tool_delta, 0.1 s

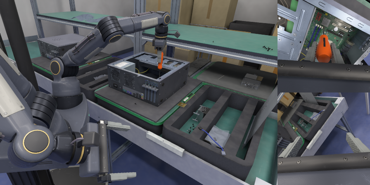R -23 365 343, 78 47 41, 15 50 -85, 110. L 131 347 1023, 3 100 3, -30 4 -95, 32. Camera 672, 1 49 87, 100 -2 0

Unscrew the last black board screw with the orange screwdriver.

R500500500 L501501503500500450468
